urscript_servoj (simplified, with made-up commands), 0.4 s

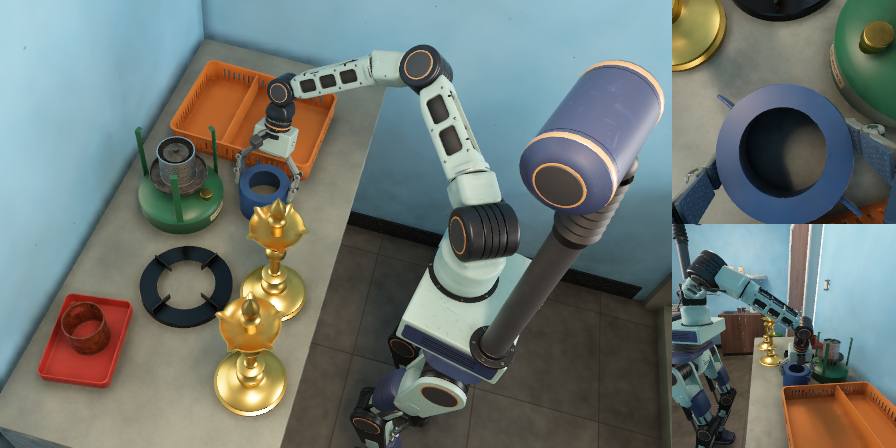R joints 50 73 51 79 -35 57 -98, 568 -105 64, -3 38 -93, 99 12 1, 128. Torso joints 434. Base. Camera 50 813 1417, 19 -55 -81, -89 -45 10
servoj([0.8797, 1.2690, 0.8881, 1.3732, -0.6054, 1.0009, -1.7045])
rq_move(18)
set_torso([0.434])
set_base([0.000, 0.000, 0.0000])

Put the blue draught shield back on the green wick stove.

servoj([0.8924, 1.2207, 0.9085, 1.3922, -0.5829, 1.0297, -1.6968])
rq_move(36)
